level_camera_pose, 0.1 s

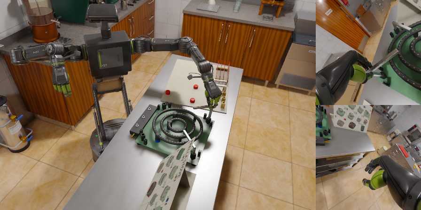R -444 781 989, 0 100 0, 32 0 -95, 24, tips 15 28 125, 23 66 125, 6 66 125, -10 40 66, -22 39 59. L 328 894 1039, 11 99 -11, -37 14 92, 6, tips 15 -34 124, 23 -55 126, 6 -56 125, -10 -43 56, -22 -41 51. Base. Camera 1948, 2 65 76, 100 -3 0
R389695497500600500532500405024t500500500i500500500m500500500r500500500l500500500 L582724510511599489463514592006t500500500i500500500m500500500r500500500l500500500 B500500500

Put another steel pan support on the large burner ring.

Rt499500500 L582724510511599489463514592000t503476491i497514494m500510495r500501500l501500501
